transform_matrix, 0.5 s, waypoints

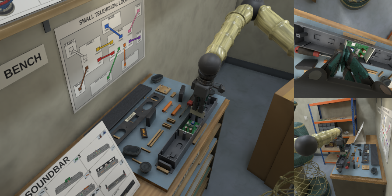R 577 -201 121, 7 -4 -100, 36 93 -1, 2. Base. Camera 631 727 897, 15 -77 -62, -98 -18 -1
matrix: -0.928 0.364 0.072 0.577 0.363 0.931 -0.038 -0.201 -0.081 -0.009 -0.997 0.121; gripper: 0.002
base: 0.000 0.000 0.000

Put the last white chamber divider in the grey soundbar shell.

matrix: -0.931 0.364 -0.008 0.582 0.364 0.931 -0.005 -0.204 0.005 -0.007 -1.000 0.111; gripper: 0.000
